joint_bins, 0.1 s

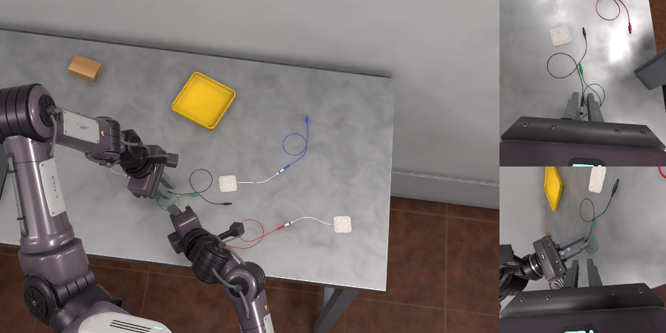R joints 30 -3 -60 95 -45 -43 -47, 362 291 77, 16 78 -60, -13 -59 -80, 15. L joints -33 134 -24 116 6 18 -102, 399 366 15, 23 -35 -91, -83 -55 0, 16. Torso joints 672. Camera 63 -177 1634, 29 26 -92, 74 -67 4

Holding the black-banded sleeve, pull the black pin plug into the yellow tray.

128 128 128 128 128 128 128 36 127 128 129 127 127 129 128 1 128
